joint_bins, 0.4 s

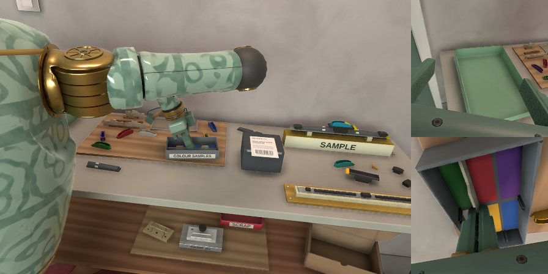R joints 108 74 -122 122 -149 103 -68, 390 -432 35, 0 -39 -92, 100 -1 0, 2. L joints 13 48 53 143 -119 108 -35, 386 338 333, 77 -48 -41, -55 -83 -6, 110. Torso joints 250. Base. Camera -412 -395 522, 87 -9 -49, -8 -100 4

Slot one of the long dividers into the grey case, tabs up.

130 129 129 130 127 131 127 38 127 127 129 128 128 128 127 255 128 128 128 128
